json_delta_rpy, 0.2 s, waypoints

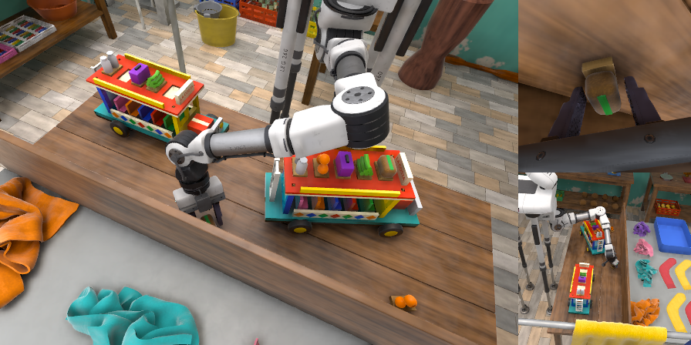R 729 -183 28, 31 31 -90, -70 71 0, 47. Base. Camera 997 -8 721, -56 -12 -82, -30 95 6

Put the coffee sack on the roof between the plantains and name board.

{"arm": {"position": {"x": -0.1, "y": 0.0, "z": 0.0}, "grip": 0.07}}
